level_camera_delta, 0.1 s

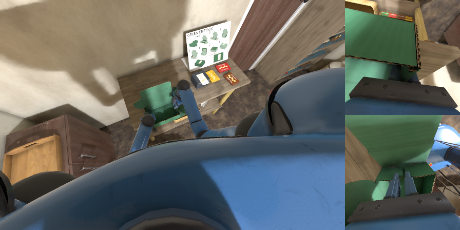R 24 764 404, -17 98 -4, 42 3 -91, 17. L -183 810 327, -20 87 46, -92 0 -39, 15. Base. Head -16 67. Camera 1636, 0 92 39, 100 0 0

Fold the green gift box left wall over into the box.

R503489499506503495497 L500517501500500500497 B500500500
